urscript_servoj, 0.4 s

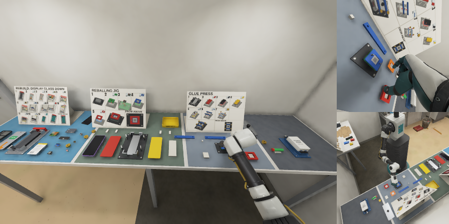R joints 10 34 98 2 -73 8, 471 -511 71, -8 -45 -89, 98 -21 1, 41, tips 15 8 125, 15 86 126, 6 43 74, -10 41 65, -22 39 60. Torso joints 363. Base. Camera 92 -19 657, 79 -14 -60, -17 -99 0
servoj([0.1698, 0.5959, 1.7129, 0.0308, -1.2810, 0.1408])
rq_move(145)
set_thumb([0.015, 0.008, 0.125])
set_index([0.015, 0.086, 0.126])
set_middle([0.006, 0.043, 0.074])
set_ring([-0.010, 0.041, 0.065])
set_little([-0.022, 0.039, 0.060])
set_torso([0.363])
set_base([0.000, 0.000, 0.0000])

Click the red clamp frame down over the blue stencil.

servoj([-0.0941, 0.9496, 1.7485, 0.2858, -1.0797, 0.3673])
rq_move(144)
set_base([0.000, 0.000, 0.0007])
